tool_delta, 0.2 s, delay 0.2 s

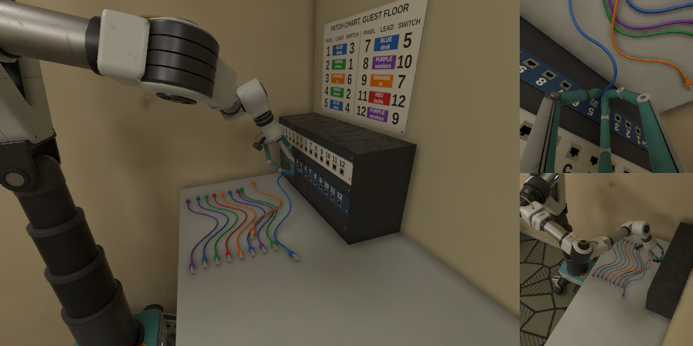R 85 342 789, 38 91 18, -42 0 91, 3, tips 0 -16 198, 4 -2 199, -3 -2 199. Base. Camera 1262, -3 40 92, 100 6 0

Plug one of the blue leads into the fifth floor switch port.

R494499502500500500527t500518493i469487484m531485483 B500500500
